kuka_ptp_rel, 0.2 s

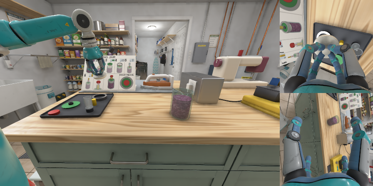R joints 31 61 10 119 -63 86 -128, 373 -255 312, 15 83 -54, 98 -6 19, 126, tips 0 -73 123, 72 0 123, 0 72 123, -72 0 123. L joints 7 83 10 112 -107 98 -65, 387 548 179, 26 19 -95, 12 -98 -16, 14, tips 0 13 122, 13 0 123, 0 -14 123, -14 0 123. Torso joints 503. Base. Head 40 19. Camera 147 61 239, 72 61 -33, 65 -76 0

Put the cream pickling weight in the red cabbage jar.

R: PTP_REL {A1 0.35, A2 0.12, A3 -0.04, A4 -0.09, A5 0.13, A6 0.05, A7 0.21}
L: PTP_REL {A1 11.24, A2 1.01, A3 -10.51, A4 2.55, A5 2.64, A6 -0.07, A7 11.95}
L: GRIP(0.0)
SET_torso({t1 -1.8})
